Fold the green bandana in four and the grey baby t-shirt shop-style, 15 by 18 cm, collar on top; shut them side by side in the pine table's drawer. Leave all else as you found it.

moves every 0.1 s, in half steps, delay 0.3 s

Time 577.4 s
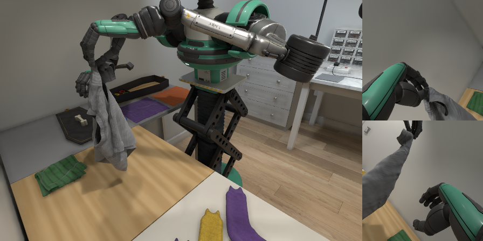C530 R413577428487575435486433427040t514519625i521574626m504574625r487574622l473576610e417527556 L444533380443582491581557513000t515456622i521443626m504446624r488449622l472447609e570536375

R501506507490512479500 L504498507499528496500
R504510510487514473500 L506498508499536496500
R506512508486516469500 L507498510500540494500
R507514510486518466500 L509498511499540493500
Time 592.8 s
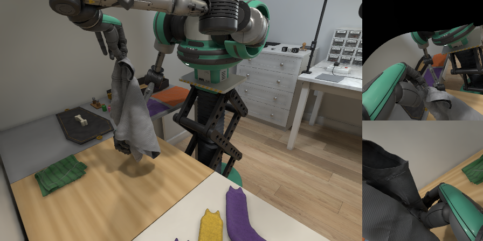C530 R449611395548517414413500451000t516543622i520557625m504558624r487553622l473556610e456596532 L455534395504595531491531405000t516456622i521443626m504446624r488449622l472447609e521509389

Re521508498
Re525508497
R499498501e524506498
R493496504501500507500e507502501 L503498500499498501500
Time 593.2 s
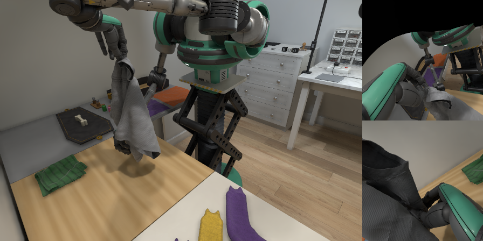C530 R449611395548517414413500451000t516543622i520557625m504558624r487553622l473556610e460598532 L455534395504595531491531405000t516456622i521443626m504446624r488449622l472447609e521510389

R484492507503498511500e492496506 L503500500499496501500
R475488511504498518500e475492511 L506500500500492500500
R466482514506498525500e465486513 L507500499501488499500
R459480516509496531500e458484514 L511500497500484500500e535510476
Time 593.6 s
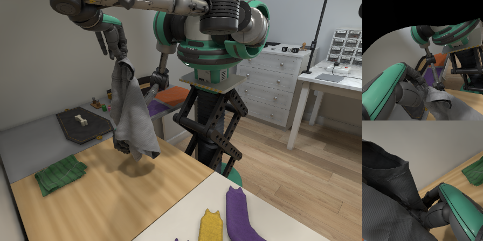C530 R448610396548519414413498451000t516543622i520557625m504558624r487553622l473556610e463599531 L455534395503595530491531405000t516456622i521443626m504446624r488449622l472447609e522509389

R458474514509496534500e455480514 L514500497500484500500e541514473
R460472514509496534500e453478513 L516502499501484501500e542514474
R463468511509496534500e455476512 L516502499501484501500e544510479
R465468510509496534500e458476509 L517502497500484500500e544510479
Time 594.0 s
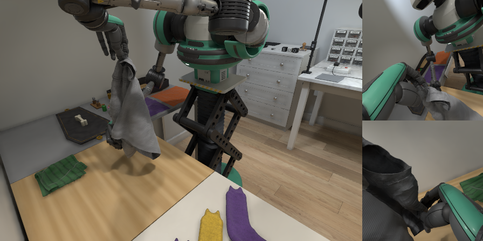C530 R441607399545531416416485449000t516543622i520557625m504558624r487553622l473556610e457597534 L457534394501595531500531405000t516456622i521443626m504446624r488449622l472447609e527509385

R469466509509496534500e459476507 L518504498500484500500e545512480
R472464506509494531500e458474506 L518504498500482500500e547514481
R475462503511494528500e453470502 L521504498501482501500e548516483
R476460502511494525500 L524502498501482501500e549516484
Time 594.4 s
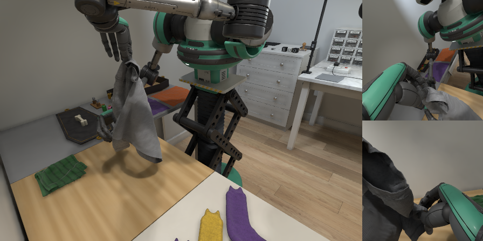C530 R433602401538546420423469445000t516543622i520557625m504558624r487553622l473556610e448592536 L460535394497595531510531405000t516456622i521443626m504446624r488449622l472447609e536512381

R477456500513492524500 L527506498503482500500e549518484
R476454499511492523500 L528508500503482500500e552520487
R477452497511492523500 L530508498503482500500e558522490
R479448496511492523500 L531506500501482501500e557524491
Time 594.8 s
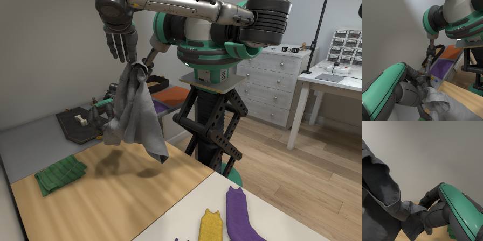C530 R428595402531559425432459439000t516543622i520557625m504558624r487553622l473556610e439586537 L464536394493595530522531408000t516456622i521443626m504446624r488449622l472447609e545515377

R482448496514492523500 L533510501501482501500e552526493
R484446493514492523500 L533510501501482501500
R487446493513492524500 L534508500503482500500
R491450492511492523500 L534512500503482500500
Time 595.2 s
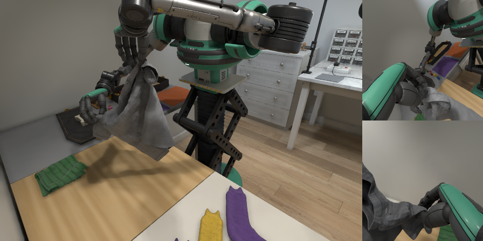C530 R423586401525569432443454432000t516543622i520557625m504558624r487553622l473556610e429577535 L470538394488595530533533412000t515456622i521443626m504446624r488449622l472447609e557519375

R494448492511490523500 L533510501503484500500
R496448490511488520500 L533512501501484501500
R497450492511486520500 L533512501501484501500
R497450492510484518500 L533514501501484501500
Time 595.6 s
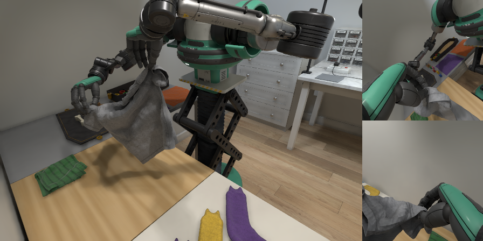C530 R421576400516578440454452425000t516543622i520557625m504558624r487553622l473556610e422567532 L476540394484594530544534417000t515456622i521443626m504446624r488449622l472447609e568523374

R500450492510484518500 L533514501501484501500
R501448490510484518500 L533514501501484501500
R504448490509484520500 L533516501501484501500
R503448489509484520500 L535516501503484500500
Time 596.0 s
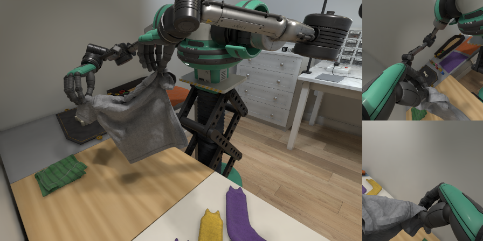C530 R420566399511585448469453417000t516543622i520557625m504558624r487553622l473556610e417559527 L482543394480594529553535423000t515456622i522443626m504446624r488449622l472447609e579524376

R504450490510486518500 L535518501503484500500
R506456491510486516500 L531516503501486501500
R507462493509488514500 L525514503501488501500
R506472494506492511500 L518510501500490500500
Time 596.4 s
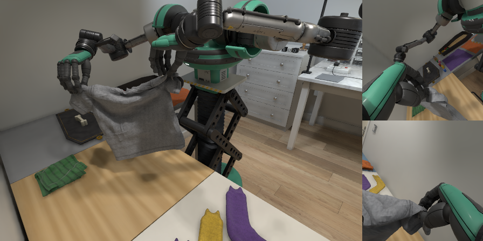C530 R420556397504589454485455412000t516543622i520557625m504558624r487553622l473556610e414552522 L489546394476593528561536430000t515456622i522443626m504446624r488449622l472447609e590526380

R504480496503494508500 L513508501500494500500
R501490499
hold
R500498500
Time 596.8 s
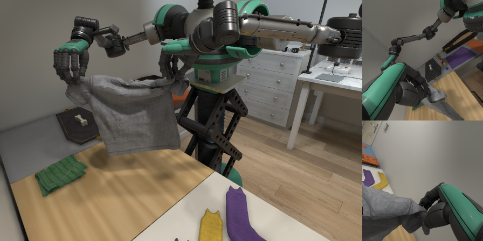C530 R421550396499591459496459409000t516543622i520557625m504558624r487553622l473556610e413547516 L494549394473593526566537435000t515456622i522443626m504446624r488449622l472447609e599527384

hold
hold
hold
hold
hold
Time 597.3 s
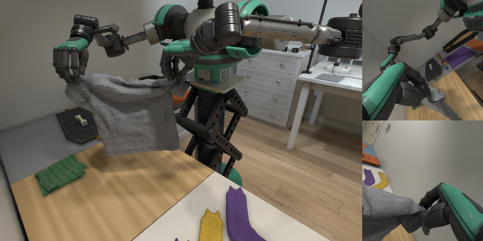C530 R421549395498591459497459409000t516543622i520557625m504558624r487553622l473556610e413546515 L494549394473593526567537435000t515456622i522443626m504446624r488449622l472447609e600527385

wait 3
B500502500
B500510500
B500523500
B500536499
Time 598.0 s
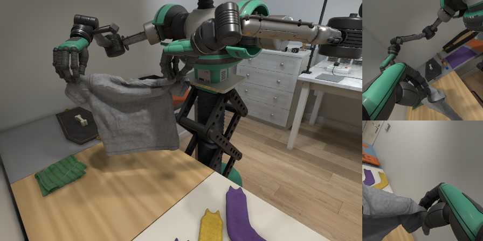C530 R421549395498591459497459409000t516543622i520557625m504558624r487553622l473556610e413546515 L494549394473593526567537435000t515456622i522443626m504446624r488449622l472447609e600527385

B500542499
B500540499
B500531500
B500516500
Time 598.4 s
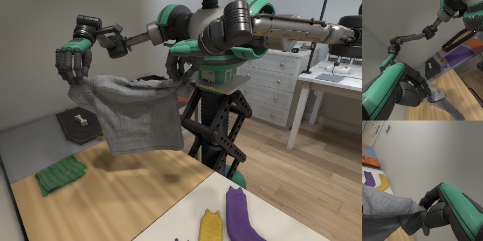C530 R427549389499591459497459409000t516543622i520557625m504558624r487553622l473556610e419546510 L500549388474593526567537435000t515456622i522443626m504446624r488449622l472447609e605527379

hold
hold
hold
hold
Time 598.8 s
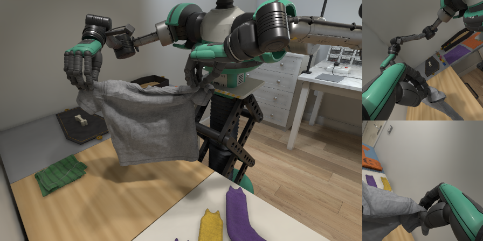C530 R437549379498592460497460408000t516543622i520557625m504558624r487553622l473556610e428546501 L510549378473592527566538436000t515456622i522443626m504446624r488449622l472447609e614527370

hold
hold
hold
hold
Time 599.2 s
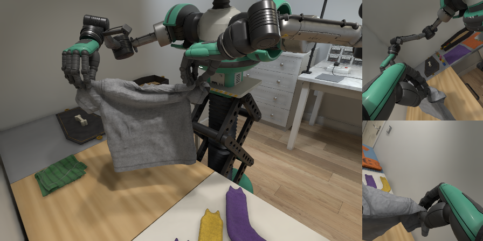C530 R435549382498591459497459409000t516543622i520557625m504558624r487553622l473556610e427546501 L508549380473593526566537435000t515456622i522443626m504446624r488449622l472447609e614527370

hold
hold
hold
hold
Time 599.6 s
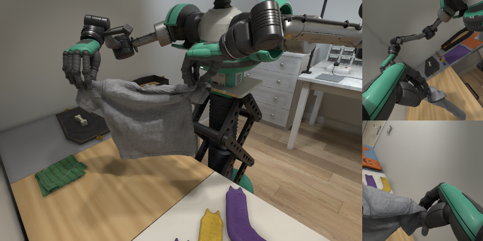C530 R435549381498591459497459409000t516543622i520557625m504558624r487553622l473556610e428546501 L508549380473593526566537435000t515456622i522443626m504446624r488449622l472447609e614527370

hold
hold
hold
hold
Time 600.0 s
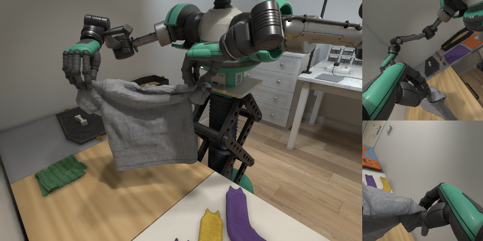C530 R436549381498591459497459409000t516543622i520557625m504558624r487553622l473556610e428546501 L508549380473593526566537435000t515456622i522443626m504446624r488449622l472447609e614527370

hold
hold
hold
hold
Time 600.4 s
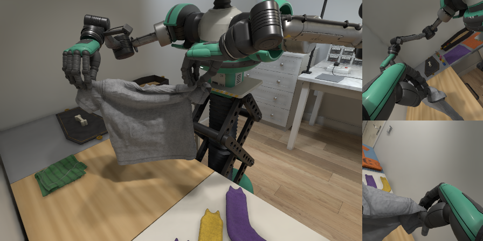C530 R436549381498591459497459409000t516543622i520557625m504558624r487553622l473556610e428546501 L508549380473593526566537435000t515456622i522443626m504446624r488449622l472447609e614527370

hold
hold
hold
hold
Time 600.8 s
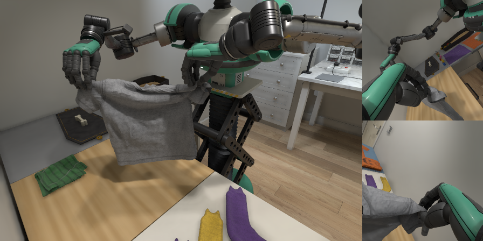C530 R436549381498591459497459409000t516543622i520557625m504558624r487553622l473556610e428546501 L508549380473593526566537435000t515456622i522443626m504446624r488449622l472447609e614527370

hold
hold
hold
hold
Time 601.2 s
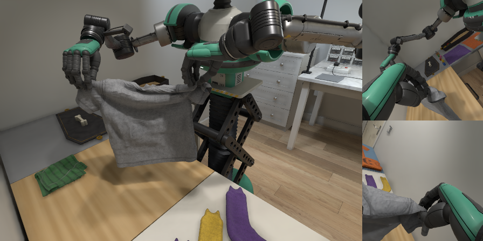C530 R436549381498591459497459409000t516543622i520557625m504558624r487553622l473556610e428546501 L508549380473593526566537435000t515456622i522443626m504446624r488449622l472447609e614527370

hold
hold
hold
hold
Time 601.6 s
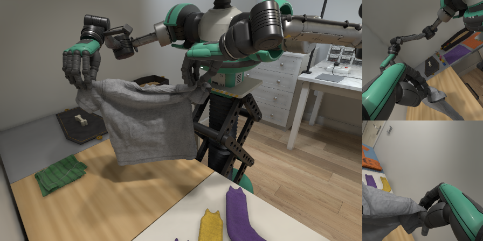C530 R436549381498591459497459409000t516543622i520557625m504558624r487553622l473556610e428546501 L508549380473593526566537435000t515456622i522443626m504446624r488449622l472447609e614527370

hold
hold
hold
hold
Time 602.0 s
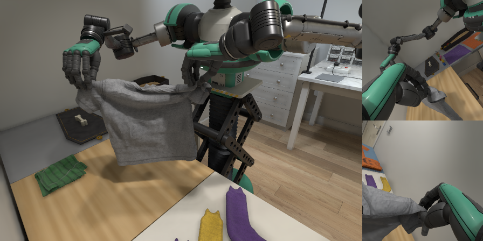C530 R436549381498591459497459409000t516543622i520557625m504558624r487553622l473556610e428546501 L508549380473593526566537435000t515456622i522443626m504446624r488449622l472447609e614527370

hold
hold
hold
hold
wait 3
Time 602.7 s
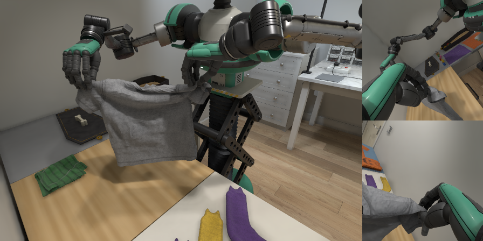C530 R436549381498591459497459409000t516543622i520557625m504558624r487553622l473556610e428546501 L508549380473593526566537435000t515456622i522443626m504446624r488449622l472447609e614527370

R504502493 L504500501
R508504486500498500500 L507504504499498499500
R515506473500496500500 L513506507499496499500
R518508465497494500500 L517510508499494499500
R524512456497492500500 L521512510499492499500
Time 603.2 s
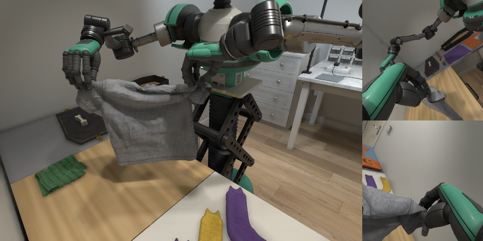C530 R436549380498591459497459409000t516543622i520557625m504558624r487553622l473556610e428546501 L508549380473593526567537435000t515456622i522443626m504446624r488449622l472447609e614527370

R525516455497492500500 L521514513497492497500
R528516452499492501500 L521514513497492497500
R527516453499494501500 L518514513499492496500
R529516453497492500500 L517516511499492496500
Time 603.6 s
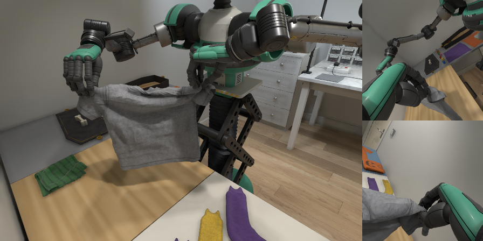C530 R440551373501591458501458409000t516543622i520557625m504558624r487553622l473556610e429547495 L512551382473593524570536438000t515456622i522443626m504446624r488449622l472447609e618527373

R528518455497492500500 L514518511497492497500
R528518457497492500500 L511518511497492497500
R529516459497494500500 L510518510497494497500
R532518459499494499500 L507518510497494497500
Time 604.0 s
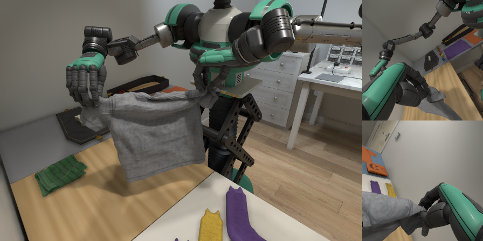C530 R446555363503590457506457410000t516543622i520557625m504558624r487553622l473556610e432548486 L516555384475594521574533441000t515456622i522443626m504446624r488449622l472447609e623527377

R535520456497494500500 L504518510497494497500
R536522454497496500500 L504520510499494496500
R539522454497496500500e524500462 L504520510499494496500
R539522454497496500500 L503520508
